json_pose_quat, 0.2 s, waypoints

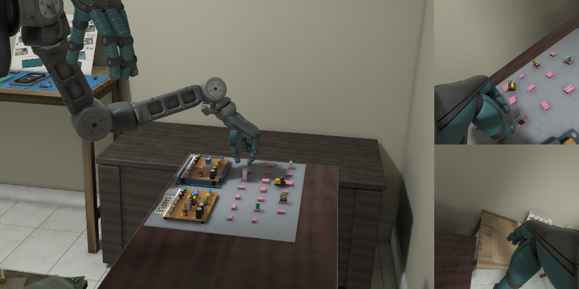R 632 -71 507, 0 0 -100, 100 0 0, 96, tips 15 -12 123, 21 106 124, 4 106 125, -13 107 122. L 337 707 58, 0 0 -100, -89 -45 0, 9, tips 15 -29 124, 15 -64 125, 6 -44 73, -10 -40 66. Base. Camera 1262 -611 682, -58 74 -34, 78 62 2
{"right": {"position": [0.632, -0.071, 0.507], "rotation": [0.000, 0.707, 0.707, 0.000], "gripper": 0.096, "thumb": [0.015, -0.012, 0.123], "index": [0.021, 0.106, 0.124], "middle": [0.004, 0.106, 0.125], "ring": [-0.013, 0.107, 0.122]}, "left": {"position": [0.337, 0.707, 0.058], "rotation": [0.003, 0.850, -0.526, 0.000], "gripper": 0.009, "thumb": [0.015, -0.029, 0.124], "index": [0.015, -0.064, 0.125], "middle": [0.006, -0.044, 0.073], "ring": [-0.010, -0.040, 0.066]}, "base": [0.000, 0.000, 0.000]}

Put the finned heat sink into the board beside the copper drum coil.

{"right": {"position": [0.632, -0.071, 0.506]}, "left": {"rotation": [0.000, 0.850, -0.526, 0.003], "gripper": 0.010, "thumb": [0.015, -0.030, 0.124], "index": [0.016, -0.064, 0.125], "middle": [0.006, -0.044, 0.075], "ring": [-0.010, -0.040, 0.065]}}
